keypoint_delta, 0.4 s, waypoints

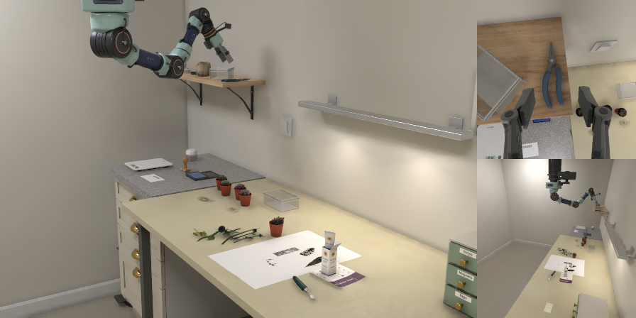R -54 173 2597, 51 82 26, 46 0 -89, 58. Base. Camera 757, 0 24 97, 100 0 0

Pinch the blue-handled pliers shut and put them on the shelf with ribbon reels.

R486467481485499535519499467 B500500500
